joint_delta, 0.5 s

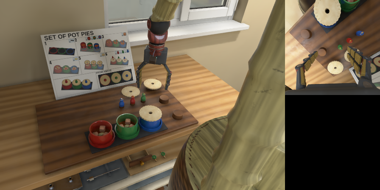R joints 1 24 51 71 0 33 29, 615 -10 114, -1 0 -100, 49 87 -1, 108. Torso joints 427. Base. Camera -113 337 651, 74 -31 -59, -34 -94 6

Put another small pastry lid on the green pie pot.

R538688410325500568505500 B500500500
